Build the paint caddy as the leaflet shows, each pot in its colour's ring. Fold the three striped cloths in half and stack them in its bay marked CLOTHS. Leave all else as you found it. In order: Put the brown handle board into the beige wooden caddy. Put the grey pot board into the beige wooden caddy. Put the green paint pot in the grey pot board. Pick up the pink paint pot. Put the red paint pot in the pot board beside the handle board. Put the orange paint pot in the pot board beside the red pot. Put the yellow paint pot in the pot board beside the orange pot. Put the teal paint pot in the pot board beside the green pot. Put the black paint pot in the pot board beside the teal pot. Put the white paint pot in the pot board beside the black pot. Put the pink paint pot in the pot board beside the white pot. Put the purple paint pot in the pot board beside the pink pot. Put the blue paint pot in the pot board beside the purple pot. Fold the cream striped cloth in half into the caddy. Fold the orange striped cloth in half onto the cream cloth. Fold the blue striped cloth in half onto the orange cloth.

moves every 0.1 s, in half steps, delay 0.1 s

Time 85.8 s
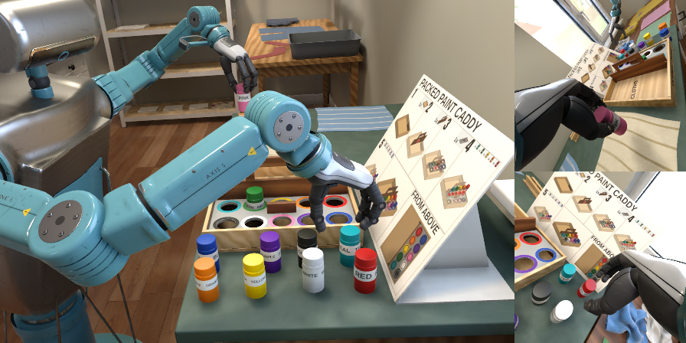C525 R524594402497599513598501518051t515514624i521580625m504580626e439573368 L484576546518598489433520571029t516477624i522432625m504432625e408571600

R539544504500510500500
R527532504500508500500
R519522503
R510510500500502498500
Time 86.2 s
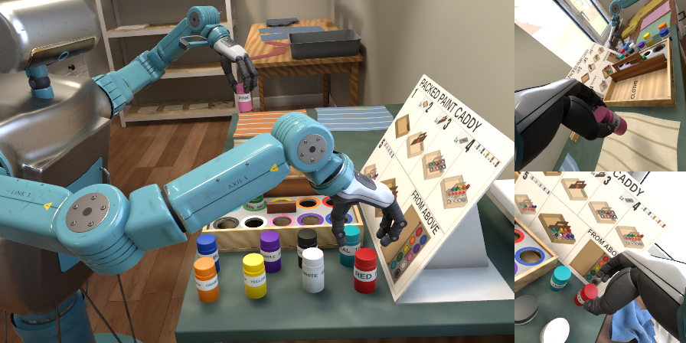C525 R533603404498599513599501511051t515514624i521580625m504580626e443575375 L484576546518598489433520571029t516477624i522432625m504432625e408571600

hold
hold
hold
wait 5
R500504500
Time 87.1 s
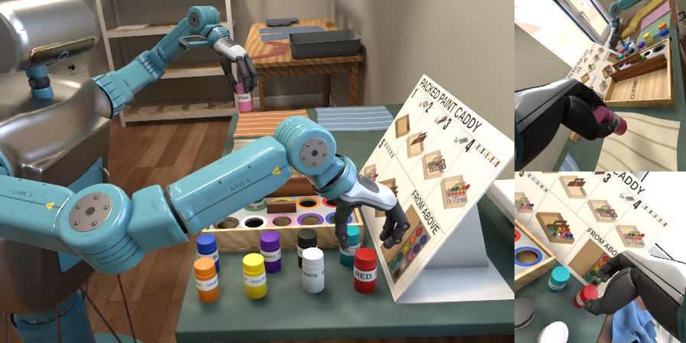C525 R534605404499599513599500510051t515514624i521580625m504580626e444575376 L484576546518598489433521571029t516477624i522432625m504432625e408571600

R500508500
R500512500
R500516500t500501500m500499500
R500522502502502500500
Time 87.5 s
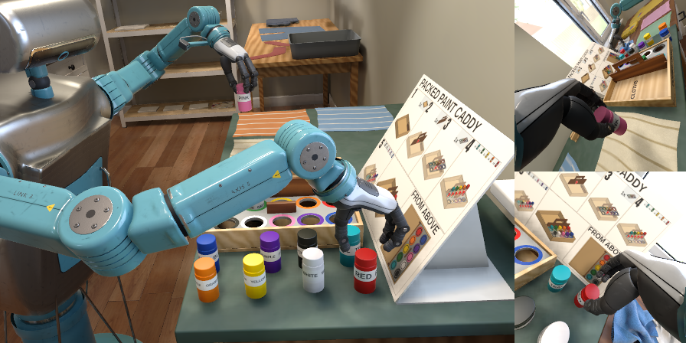C525 R534607404499599513599500510051t515514624i521580625m504580626e444576376 L484576546518598489433521571029t516477624i522432625m504432625e408571600

R500524502i500499500
R500522500e497506494
R500518500e499504496
R500512500e500504498
